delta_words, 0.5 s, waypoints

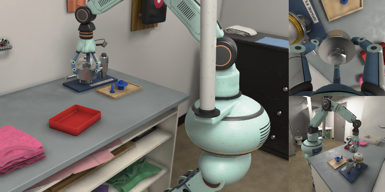R -233 480 1387, 0 100 -1, 3 -1 -100, 83, tips 0 -50 147, 44 25 147, -42 24 147. Base. Camera 607, 3 39 92, 100 -7 0

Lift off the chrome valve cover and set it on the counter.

R right 5 down 85 near 22 tipaway 0 close 15t500516498i479488496m519489497 B500500500
